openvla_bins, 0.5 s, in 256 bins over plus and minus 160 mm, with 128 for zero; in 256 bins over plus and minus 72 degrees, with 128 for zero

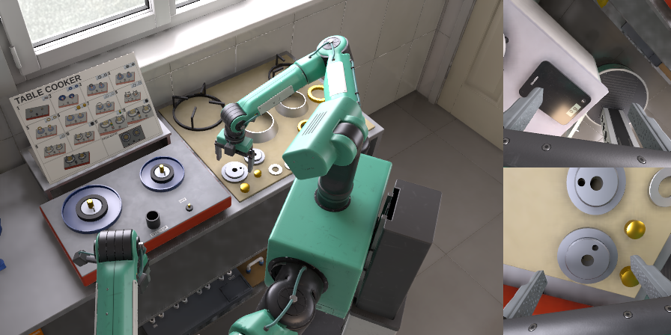R -58 -18 1828, -3 66 75, 90 35 -27, 108. L -267 295 1204, -3 66 75, 36 -69 63, 110. Base. Camera 1428, 3 -66 -75

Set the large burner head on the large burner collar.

128 130 131 128 128 128 250 128 128 128 128 128 128 255 128 128 128
